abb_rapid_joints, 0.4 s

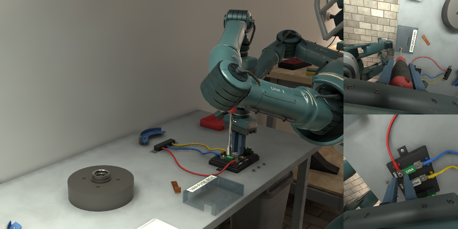R joints 105 6 -114 101 -78 65 13, 378 29 68, 0 0 -100, 97 -25 0, 16. L joints 129 64 -90 126 -54 108 151, 291 244 311, 0 0 -100, 99 -12 0, 34. Torso joints 347. Base. Camera -286 1294 652, 57 -76 -31, -80 -60 2
T_ROB_R: MoveAbsJ [105.5,6.4,-114.4,101.1,-78.2,65.4,13.4], vmax, fine, tool0;
T_ROB_R: g_MoveTo 16.0;
T_ROB_L: MoveAbsJ [128.8,64.0,-89.6,126.2,-54.3,107.5,150.7], vmax, fine, tool0;
T_ROB_L: g_MoveTo 33.6;
Set_torso [347.2];
Set_base [0.0,0.0,0.0];

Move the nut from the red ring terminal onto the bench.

T_ROB_R: MoveAbsJ [104.2,6.0,-115.5,100.6,-79.5,64.3,13.8], vmax, fine, tool0;
T_ROB_L: g_MoveTo 0.0;
Set_base [0.0,0.3,0.0];
